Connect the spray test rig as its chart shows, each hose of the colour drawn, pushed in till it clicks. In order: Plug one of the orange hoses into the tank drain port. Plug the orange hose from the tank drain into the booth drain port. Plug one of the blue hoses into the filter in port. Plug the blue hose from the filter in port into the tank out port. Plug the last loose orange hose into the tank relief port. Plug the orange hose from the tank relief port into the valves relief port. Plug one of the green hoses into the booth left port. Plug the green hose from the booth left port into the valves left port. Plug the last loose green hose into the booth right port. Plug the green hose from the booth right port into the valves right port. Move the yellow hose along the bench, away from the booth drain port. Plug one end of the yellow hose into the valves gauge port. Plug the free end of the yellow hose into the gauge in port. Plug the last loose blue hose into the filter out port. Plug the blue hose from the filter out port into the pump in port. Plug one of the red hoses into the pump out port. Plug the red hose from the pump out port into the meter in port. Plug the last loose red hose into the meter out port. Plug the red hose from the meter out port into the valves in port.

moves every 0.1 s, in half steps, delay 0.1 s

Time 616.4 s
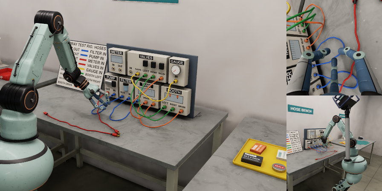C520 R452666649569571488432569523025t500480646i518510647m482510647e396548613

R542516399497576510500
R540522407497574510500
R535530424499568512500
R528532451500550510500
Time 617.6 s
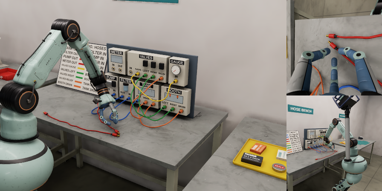C520 R463676621535576446459565564025t500480646i518510647m482510647e412558615

R520518477483502489500
R521518476481500488500
R518520476481500488500
R511524483487500490500
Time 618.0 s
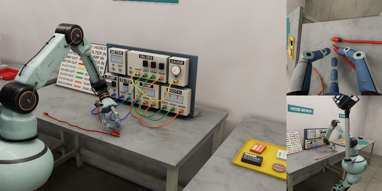C520 R468679615540566436465575556025t500480646i518510647m482510647e416566619

R506526492494500495500
R502522497
R500518497
R498512499i500501500m500501500
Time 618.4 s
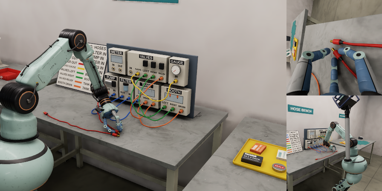C520 R469683614542561433467579552024t500480646i518509646m482508646e417570622

hold
R501506498i501505501m500505501
Ri501506502m500506501
Rt500509500i490498500m511498500
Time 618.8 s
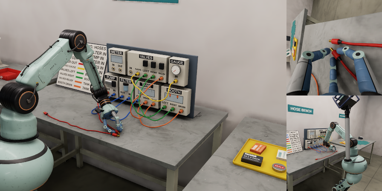C520 R469684614542562433467579552022t500480646i517506645m482506646e417571622

Ri485496495m516496495
Ri486496495
Rt500504500i489500496m511500496
Rt500505499
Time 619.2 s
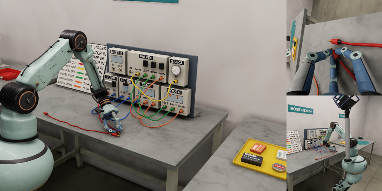C520 R469684614542561433467579552012t500486648i514504646m486504646e417571622

Rt500507498
Rt500509497
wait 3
R501502498
R500498500
R500496500
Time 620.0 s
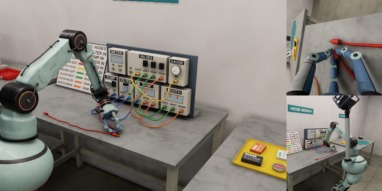C520 R469684614542561433467579552011t500489647i513506646m486506647e417570622

R500494500
R500488500
R499480502t500495500
R498468509t500492500
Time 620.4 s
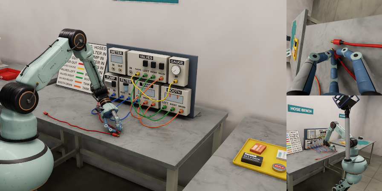C520 R469681614542562433467579552010t500491646i513507647m486507647e416568621

R498462516t500490500
R498468516t500495500
R499480512t500502500
R500490507t500505500
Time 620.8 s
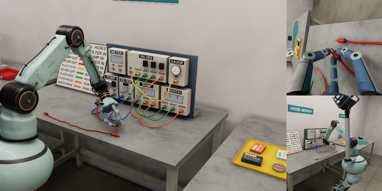C520 R468675617542562434467579552015t500483646i513506647m486506647e414565619

hold
hold
hold
hold
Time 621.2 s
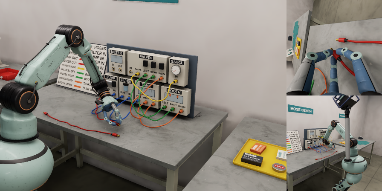C520 R468674617542562433467579552012t500487646i513506647m486506647e414565619

R497494510502492501500
R492484524502482504500
R482468544502468507500
R474456563506454509500
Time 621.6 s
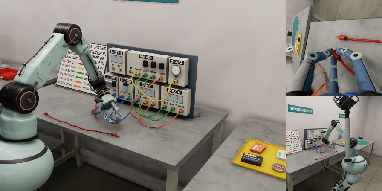C520 R467671623549564440458577548012t500487646i513506647m486506647e410560618

R472446577508446509500
R471444581507442508500
R470444583505442506500
R471444584505442506500
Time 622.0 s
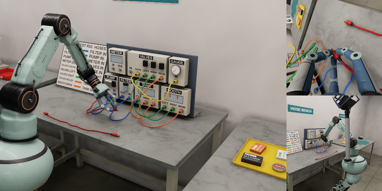C520 R461659641565569468437572529012t500487646i514506647m486506647e398549612

R471442584505442504500
R471444581504444501500
R471444584503446500500
R471444584502446497500
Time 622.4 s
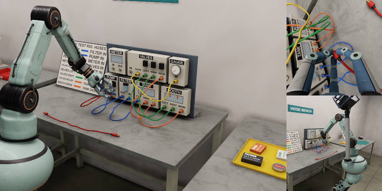C520 R455646660571570498430571502012t500487646i514506647m486506647e391541604

R470442585502446494500
R470442585502448494500
R470444585502448491500
R471444584500448490500
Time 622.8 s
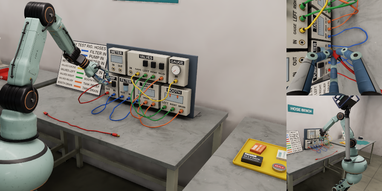C520 R448634679570566527438575475012t500487646i513506646m486506647e387537599

R473446582500450487500
R474448583501452486500
R484466581496456485500
R496486578492458484500
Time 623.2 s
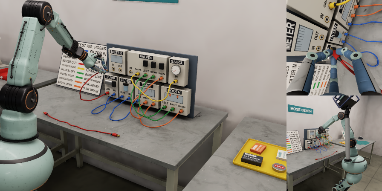C520 R443623698563560549459579455012t500487646i513506646m486506647e386537598

R512512564492468487500
R522528547492476491500
R522528534490484493500
R516522522495490494500
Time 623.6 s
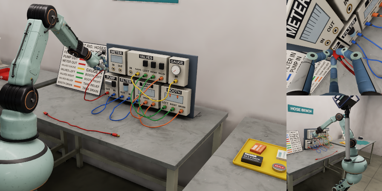C520 R446627709557560556476578442012t500487646i513506646m486506647e390542606

R507512510498494496500
R503504502
hold
hold
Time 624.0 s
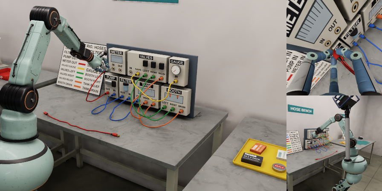C520 R447628711557559557479578441012t500487646i513506646m486506647e391543607

R508500509500502503500
R517500518498504503500
R519500522498502503500
R515500519
